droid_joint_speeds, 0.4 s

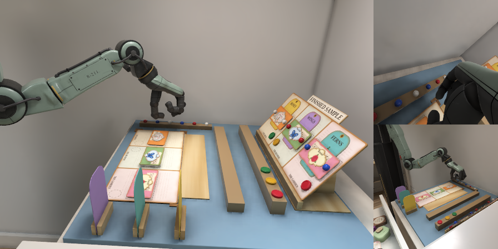R joints -11 12 104 -4 -77 2, 644 118 69, 4 -3 -100, 99 14 4, 14, tips 22 32 129, 23 78 131, 7 53 89, -14 48 80. Torso joints 616. Camera 440 -684 378, 30 88 -37, 95 -31 4

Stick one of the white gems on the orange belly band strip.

[-0.12, 0.12, -0.22, -0.08, 0.07, 0.23, 0.91, 0.001, 0.003, -0.001, 0.002, -0.008, -0.003, 0.000, 0.000, 0.000, 0.000, 0.000, -0.003, 0.000]
